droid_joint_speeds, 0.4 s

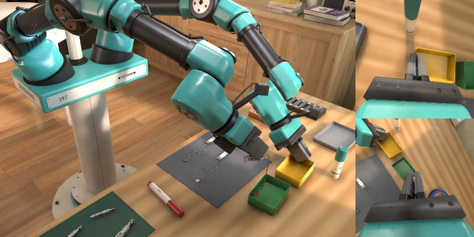R joints -10 66 46 17 35 98, 910 -55 927, 51 53 -68, 86 -37 35, 5. L joints 2 72 49 117 -18 49, 921 176 787, 73 7 -68, 10 -100 0, 2. Camera 1194 -562 1367, -61 57 -54, 68 73 0

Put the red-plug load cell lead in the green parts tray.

[0.04, 0.01, 0.07, 0.06, -0.06, -0.09, 0.95, 0.00, 0.01, -0.01, 0.00, 0.00, 0.00, 0.83]
